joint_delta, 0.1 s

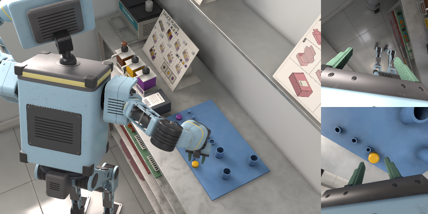R joints 89 140 -110 121 -90 48 -22, 36 -603 62, -1 0 -100, -2 -100 0, 52. L joints 137 53 -70 119 122 -115 75, 357 243 408, 0 0 -100, 0 -100 0, 110. Torso joints 418. Base. Camera -948 -633 1578, 64 14 -76, 22 -97 1

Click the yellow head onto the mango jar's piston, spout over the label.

R492492492493509480489500 L504498501498502498501500 T498 B500500500
